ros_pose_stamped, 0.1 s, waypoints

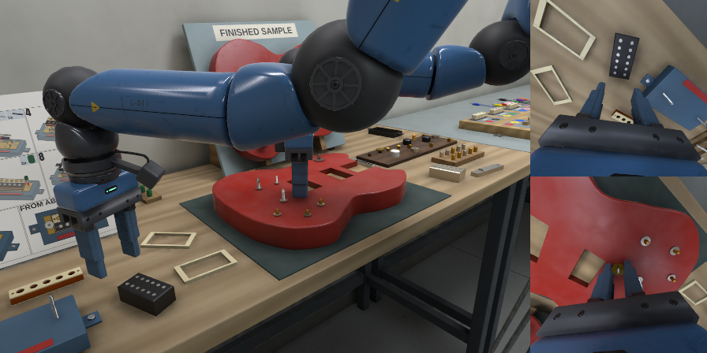R 492 62 61, 0 0 -100, -60 80 0, 21. L 541 417 59, 0 0 -100, -24 97 0, 48. Base. Camera 58 587 340, 67 -66 -35, -72 -70 -5
right_pose: {position: {x: 0.4925, y: 0.0617, z: 0.0608}, orientation: {x: -0.316, y: 0.949, z: 0.001, w: 0.003}}
right_gripper: {position: 0.0212}
left_pose: {position: {x: 0.5413, y: 0.4169, z: 0.0591}, orientation: {x: 0.123, y: -0.992, z: 0.001, w: 0.001}}
left_gripper: {position: 0.0478}
base: {forward: 0.0000, left: 0.0000, turn_left: 0.000}

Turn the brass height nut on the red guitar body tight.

right_pose: {position: {x: 0.4908, y: 0.0598, z: 0.0610}, orientation: {x: -0.191, y: 0.982, z: 0.001, w: -0.001}}
right_gripper: {position: 0.0147}
left_pose: {position: {x: 0.5411, y: 0.4169, z: 0.0589}, orientation: {x: 0.123, y: -0.992, z: 0.000, w: 0.001}}
base: {forward: -0.0001, left: 0.0006, turn_left: -0.001}
